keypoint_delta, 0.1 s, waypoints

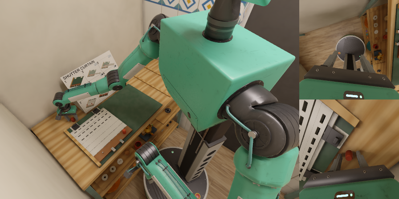R -536 958 658, 0 100 0, -100 0 -10, 47. L -10 813 255, 0 100 0, -41 0 91, 74. Base. Camera 980, 0 75 66, 100 0 0

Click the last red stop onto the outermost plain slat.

R499499501461501494541501503 L500500499501500501500500501 B500500500
